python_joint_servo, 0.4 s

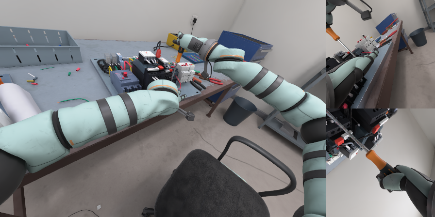R joints 98 95 -56 96 35 -4 -17, 774 -341 230, 98 -21 2, 20 97 15, 0, tips 31 65 78, 15 33 53, 5 34 54. L joints 120 5 -67 60 64 -59 72, 622 -301 7, 10 -32 -94, -76 58 -28, 25, tips 47 -87 63, 22 -121 81, 3 -129 86. Torso joints 12. Base. Head -28 15. Camera 347 -47 315, 61 -45 -65, -41 -88 24
right.servo_j([1.715, 1.662, -0.978, 1.676, 0.614, -0.061, -0.291])
right.gripper.move(0.000)
right.move_thumb(0.031, 0.065, 0.078)
right.move_index(0.015, 0.033, 0.053)
right.move_middle(0.005, 0.034, 0.054)
left.servo_j([2.100, 0.086, -1.170, 1.056, 1.123, -1.035, 1.252])
left.gripper.move(0.025)
left.move_thumb(0.047, -0.087, 0.063)
left.move_index(0.022, -0.121, 0.081)
left.move_middle(0.003, -0.129, 0.086)
torso.move(0.012)
base.move(0.000, 0.000, 0.000)
head.move(-0.490, 0.262)

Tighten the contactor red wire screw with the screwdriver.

right.servo_j([2.058, 1.544, -1.443, 1.235, 0.063, 0.931, -0.154])
right.move_thumb(0.029, 0.069, 0.073)
right.move_index(0.016, 0.038, 0.046)
right.move_middle(0.006, 0.038, 0.049)
left.servo_j([2.100, 0.086, -1.170, 1.054, 1.124, -1.034, 1.250])
left.move_index(0.022, -0.120, 0.081)
base.move(0.000, 0.000, -0.001)
head.move(-0.489, 0.264)
